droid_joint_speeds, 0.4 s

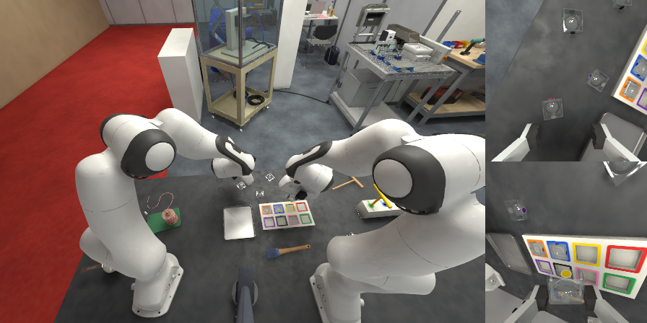R joints -11 2 29 157 45 33 -24, 396 -214 924, -18 37 -91, 0 -93 -37, 39. L joints 16 22 19 133 33 18 -48, 502 34 921, 0 -34 -94, -78 -58 22, 56. Camera -82 4 1730, 65 4 -76, 6 -100 0

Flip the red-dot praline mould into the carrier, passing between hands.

[0.44, 0.35, -0.30, 0.15, -1.19, -0.79, 0.93, 1.00, 0.81, 0.27, -0.82, -0.19, -0.92, 0.16, 1.02, 0.30]
